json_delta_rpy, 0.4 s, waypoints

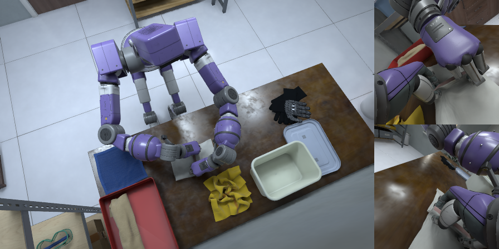R 534 48 14, 0 3 -100, -4 100 3, 3, tips 16 39 122, 23 57 124, 6 58 124, -10 43 56. L 631 48 14, 0 -3 -100, -4 100 -3, 2, tips 16 -41 122, 23 -59 125, 6 -58 123, -10 -43 55. Base. Camera 817 -68 1200, -33 11 -94, 33 95 0

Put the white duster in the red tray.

{"right": {"position": {"x": 0.2, "y": 0.3, "z": 9.7}, "rotation": {"roll": -0.2, "pitch": 0.1, "yaw": 0.0}, "grip": 0.00, "thumb": {"thumb_x": 1.0, "thumb_y": 7.3, "thumb_z": -2.4}, "index": {"index_x": -0.8, "index_y": -3.7, "index_z": -0.9}, "middle": {"middle_x": -1.0, "middle_y": -3.9, "middle_z": -0.9}, "ring": {"ring_x": 0.0, "ring_y": -0.3, "ring_z": -0.1}}, "left": {"position": {"x": -0.1, "y": 2.2, "z": 8.5}, "rotation": {"roll": 0.5, "pitch": 0.2, "yaw": 0.1}, "grip": 0.00, "thumb": {"thumb_x": 1.0, "thumb_y": -5.9, "thumb_z": -2.0}, "index": {"index_x": -1.0, "index_y": 6.0, "index_z": -1.0}, "middle": {"middle_x": 0.1, "middle_y": 3.3, "middle_z": -1.0}, "ring": {"ring_x": 0.0, "ring_y": 0.6, "ring_z": 0.1}}, "base": {"forward": -0.2, "left": 0.0, "turn_left": 0.0}}
